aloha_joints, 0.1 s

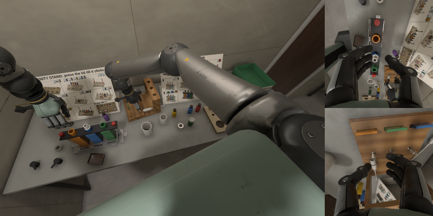R joints 85 3 -115 56 -73 -1 151, 626 -101 86, 8 -21 -97, 99 -8 10, 35, tips 0 -27 145, 23 25 146, 0 25 146, -23 25 147. L joints 116 34 -126 98 -67 17 -40, 558 230 252, 1 1 -100, 98 -19 1, 29, tips 0 24 145, 23 -22 147, 0 -23 147, -23 -22 146. Torso joints 828. Base. Head -26 55. Camera 122 -30 744, 51 -25 -82, -43 -90 0
[2.017, 0.601, -2.191, 1.716, -1.167, 0.297, -0.701, 0.23, 0.000, 0.024, 0.145, 0.023, -0.022, 0.147, 0.000, -0.023, 0.147, -0.023, -0.022, 0.146, 1.486, 0.048, -2.013, 0.985, -1.278, -0.020, 2.644, 0.28, 0.000, -0.027, 0.145, 0.023, 0.025, 0.146, 0.000, 0.025, 0.146, -0.023, 0.025, 0.147, 0.828, 0.000, 0.000, 0.000, -0.446, 0.959]

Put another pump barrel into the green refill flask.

[2.017, 0.601, -2.191, 1.716, -1.167, 0.297, -0.701, 0.23, 0.000, 0.024, 0.145, 0.023, -0.022, 0.147, 0.000, -0.023, 0.147, -0.023, -0.022, 0.146, 1.486, 0.064, -2.010, 1.007, -1.278, -0.028, 2.652, 0.27, 0.000, -0.027, 0.145, 0.023, 0.026, 0.146, 0.000, 0.025, 0.146, -0.023, 0.025, 0.146, 0.828, 0.000, 0.000, 0.000, -0.445, 0.959]
